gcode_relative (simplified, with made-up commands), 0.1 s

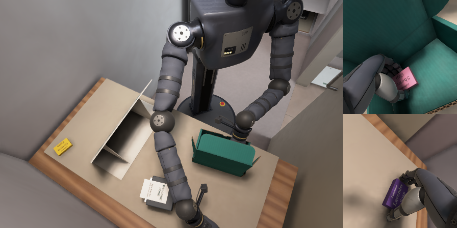R 724 -336 852, 8 -10 -99, 78 63 0, 93, tips 15 -7 124, 21 101 125, 4 101 126, -13 102 122, -27 98 105. L 481 -133 866, 2 2 -100, -81 59 0, 46, tips 15 -15 125, 21 -76 125, 4 -76 125, -12 -76 122, -28 -72 109. Base. Camera 655 -402 1782, -46 8 -89, 29 95 -7

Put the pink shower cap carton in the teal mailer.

T1 G91 G1 X0.2 Y0.1 Z-0.6 A0.0 B0.0 C0.0 S84.5
T1 M100 (thumb) 0.0 0.9 0.1
T1 M100 (index) 0.0 -1.2 0.1
T1 M100 (little) 0.0 -2.2 0.0
T2 G91 G1 X0.1 Y-0.2 Z-3.0 A0.0 B0.0 C0.0 S30.7
T2 M100 (thumb) 0.3 1.5 0.2
T2 M100 (ring) 0.5 -1.2 -0.3
